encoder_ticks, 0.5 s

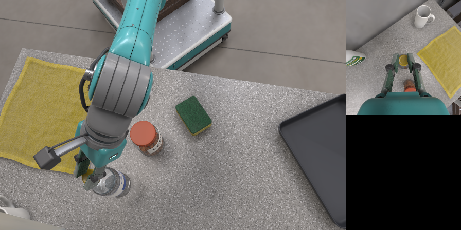R joints 39 79 33 -28 -83 42, 961 -664 1145, 6 -64 -76, -99 -10 1, 23. Camera 1139 -523 1664, -31 11 -94, 59 80 -11
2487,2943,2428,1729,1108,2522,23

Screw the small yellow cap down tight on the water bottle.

2486,2941,2444,1729,1090,2523,53
